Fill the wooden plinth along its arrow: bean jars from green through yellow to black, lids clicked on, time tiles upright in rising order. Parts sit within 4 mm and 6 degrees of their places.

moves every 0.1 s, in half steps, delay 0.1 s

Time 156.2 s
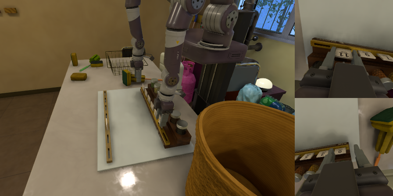C532 R488618490500600499474501597059e486491490 L522628399492600498475499597047e534502405

hold
hold
hold
L500500502
L500500504
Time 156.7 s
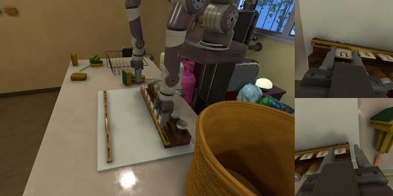C532 R489618490500600499474501597059e486491490 L522628399492600498475500597047e535502405

hold
hold
L502498500500498500500
hold
L502500502
L502504502
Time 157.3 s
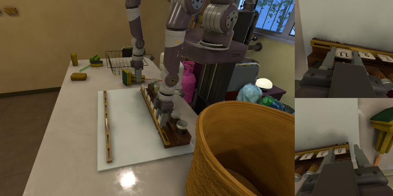C532 R489618490500600499474501597059e486491490 L522628399492600498474500597047e534502405

L502508500e491508493
L502510500e487510492
L502512500e489512495
L502514502e491514495
Re500500500 L502512502e493512495
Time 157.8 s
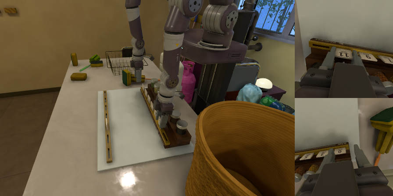C532 R488618490500600499474501597059e486491490 L522632399492600498474500597047e532505404

L504508502e491508495
L502502500e492504497
Le496502500
hold
hold
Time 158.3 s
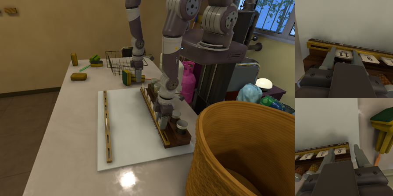C532 R489618490500600499474501597059e486491490 L522633400492600498474500597047e530506403

L502500500500500500511
hold
hold
hold
hold
hold
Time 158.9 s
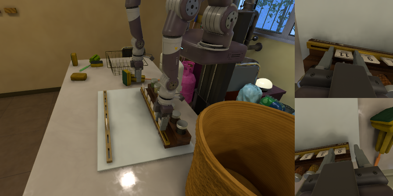C532 R489618490500600499474501597059e486491490 L522633399492600498474500597058e531506403

hold
hold
L500470502
L496442502
L476430501498500498500
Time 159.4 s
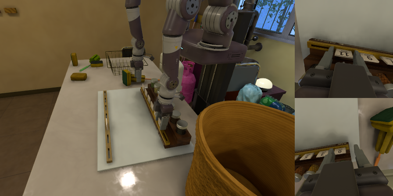C532 R488618490500600499474500597059e486491490 L521629399492600498474500597058e531500404

L449428502497500496500
L423446503495500493500
L405470501491500491500
L397488500491500493500e447512520
Re496500500 L395496499495500495500e438522511
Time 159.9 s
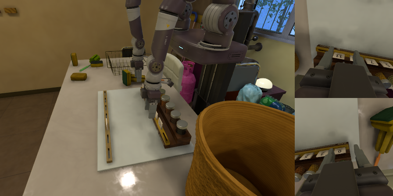C532 R489618490499600499474501597059e486491490 L503616399498600492474507596058e527495413

L395502501500500496500
L397506504506500499500
L399510504508500501500
L401514504510500501500
L405524505510500501500
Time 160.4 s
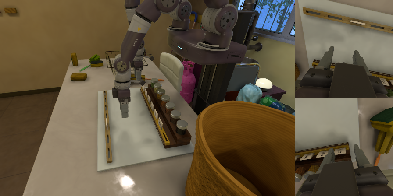C532 R489618490500600499474500597059e486491490 L473618399501600494474506596058e512506413

L415536504508500501500
L445540501
L472540501504500502500
L490522501
L500506500
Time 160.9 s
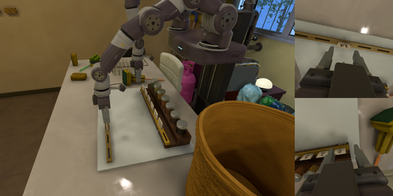C532 R488618490500600499474501597059e486491490 L457628400502600500474500596058e505522412

hold
hold
L502516500
L502536500500502502500
L502538500
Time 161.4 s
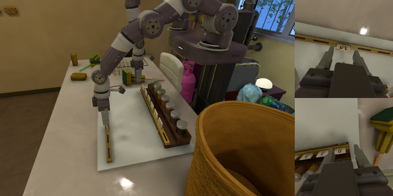C532 R489618490500600499474501597059e486491490 L457631400501600500474500597058e504526412

L502532500
L504522500
L502510500
hold
hold
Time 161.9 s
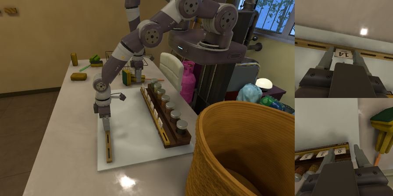C532 R489618490500600499474501597059e486491490 L457638400501600500475500597058e504531412

L502498500498500500487
hold
hold
hold
L502494502500500500497
L502476502
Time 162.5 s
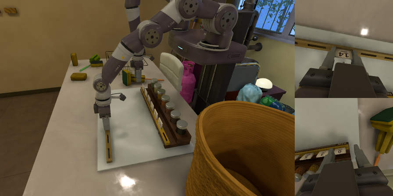C532 R489618490500600499474501597059e486491490 L457638400501600499475501597047e504531412

L508454501
L529438493
L556436487
L579450481
L591464477e548442484
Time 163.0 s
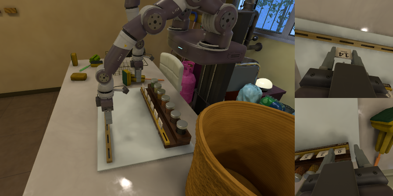C532 R488618490500600499474501597059e486491490 L465625398500600499475501597047e510512410

L598478476
L600486476
L600490476
L600492476
L602494476
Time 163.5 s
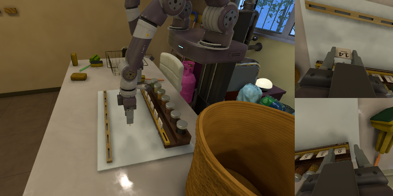C532 R489618490500600499474501597059e485491490 L490620391500600500475500597047e523501405

L602496476
L600500476
L597506478
Re502500500 L591516479e531500461
L579528481
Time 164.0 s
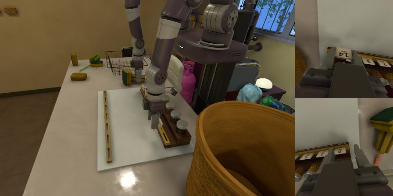C532 R489618490500600499474501597059e485491490 L517620384500600500475500597047e534497396

L552536488
L527536495
L512520499
L506504501
hold
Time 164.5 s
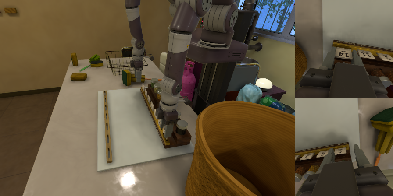C532 R488618490500600499474500597059e485491490 L526628382501600500475500597047e536502392

hold
hold
hold
L502504502
L500508502
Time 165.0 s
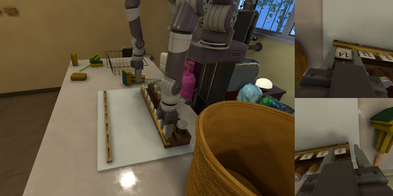C532 R489618490500600499474500597059e485491490 L526628382501600500475500597047e536502392

L500510500
L502512500
L502514502
L502514502
L502510500
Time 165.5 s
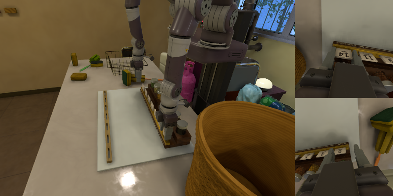C532 R489618490500600499474501597059e485491490 L526632382501600500475500597047e536506391

L502504500
L502502502
hold
hold
L500498500
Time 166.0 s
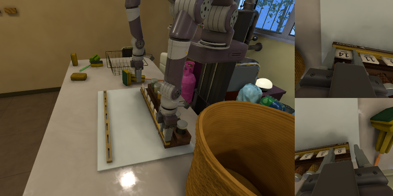C532 R489618490500600499474501597059e485491490 L526633382501600500475500597047e535507391

hold
L502498502
hold
L502498502500500500511
hold
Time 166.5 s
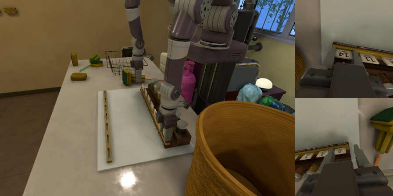C532 R489618490500600499474500597059e485491490 L526633382501600500475500597053e535507391

hold
hold
hold
hold
hold
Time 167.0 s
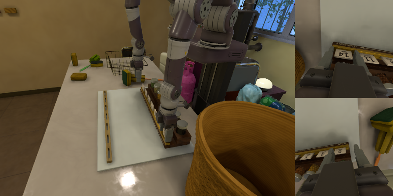C532 R489618490500600499474501597059e485491490 L526633382501600500475500597058e535507391

hold
hold
hold
hold
L500500502503500494500
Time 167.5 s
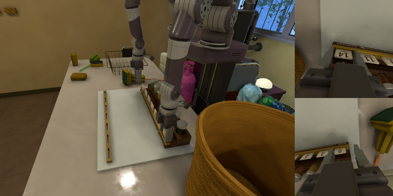C532 R489618490500600499474501597059e485491490 L526633382501600500475500597058e535507391

L500500502503500490487e484506498
L500500502501500492500
hold
hold
L502498500500500500497
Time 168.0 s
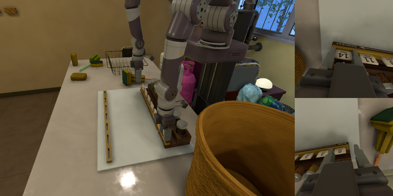C532 R489618490500600499474501597059e485491490 L526633382506600502475500597047e533507391

L504498500500500504500
L504498502499500508500
L502498502497500508500
L502498502497500506500
Le504500498
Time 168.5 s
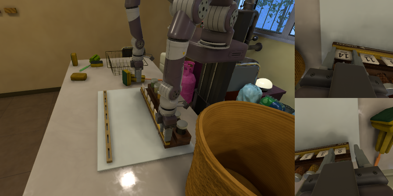C532 R489618490500600499474500597059e485491490 L526633382501600500475500597047e534507390

L502500502500500502511
hold
hold
hold
hold
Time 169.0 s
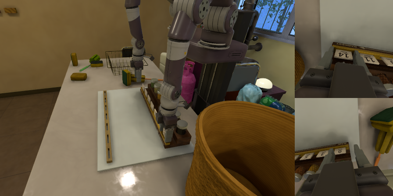C532 R489618490500600499474500597059e485491490 L526633382501600500475500597058e534507390

hold
hold
hold
hold
hold
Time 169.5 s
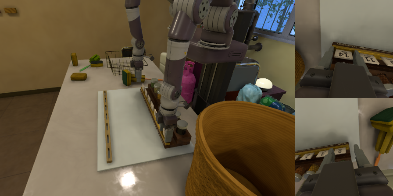C532 R489618490500600499474501597059e486491490 L526633382501600500475500597058e534507390

hold
hold
hold
hold
hold
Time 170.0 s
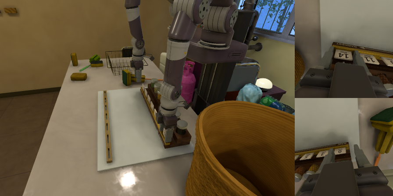C532 R489618490500600499474501597059e486491490 L526633382501600500475500597058e534507390

hold
hold
L500498502503500490500e485502494
L500498500504500482487
Le488504503
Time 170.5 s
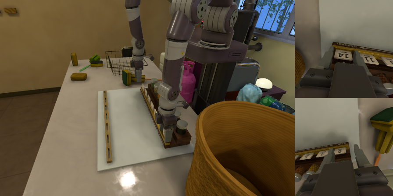C532 R489618490500600499474500597059e485491490 L526633382507600502475500597047e532507390

L502498502500500496500
hold
L502498502500500502497
L502498502499500506500
L504496502497500510500
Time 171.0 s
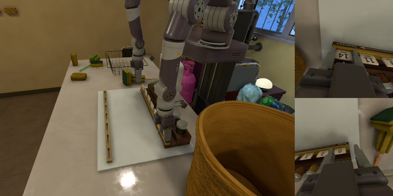C532 R489618490500600499474501597059e485491490 L526633382507600502475500597047e531507390

L502496500497500512500
L502498502497500510500
L504500502
L502500502500500502511
hold
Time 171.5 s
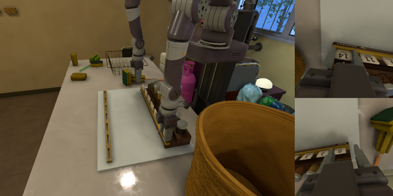C532 R489618490500600499474501597059e485491490 L526633382501600500475500597050e532506388

hold
hold
hold
hold
hold
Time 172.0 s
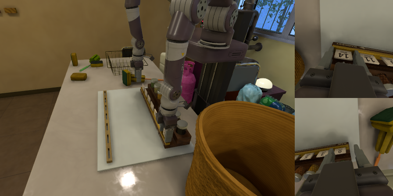C532 R489618490500600499474500597059e485491490 L526633382500600500475500597058e532506388

hold
L502476502
L502450502
L500432502
L496426502
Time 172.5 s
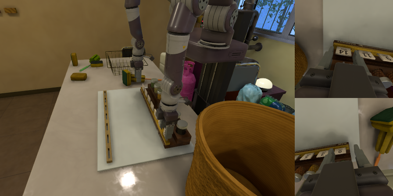C532 R489618490500600499474500597059e485491490 L526624382500600500475500597058e532497388

L482426496
L469434492
L457454491
L453472490
L470486494
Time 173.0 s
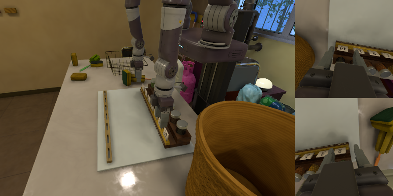C532 R488618490500600499474500597059e485491490 L517610379501600500475500597058e526483388

L492494499
hold
hold
hold
hold
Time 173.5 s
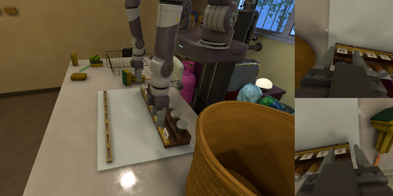C532 R489618490500600499474500597059e485491490 L516609379501600500475500597058e526483388

R500496502 L500496502
hold
hold
L504498502
hold
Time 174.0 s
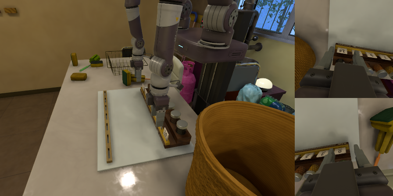C532 R488617490500600499474501597059e485490490 L515609379501600500475500597058e526483388

hold
hold
hold
hold
hold
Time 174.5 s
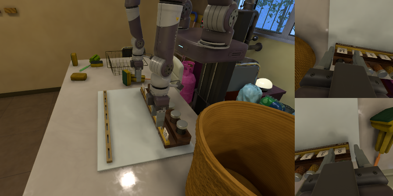C532 R488618490500600499474501597059e485490490 L515609379501600500475500597058e526483388

hold
hold
hold
hold
hold
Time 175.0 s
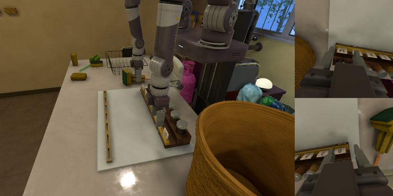C532 R488618490500600499474501597059e485490490 L515609379501600500475500597058e526483388

done
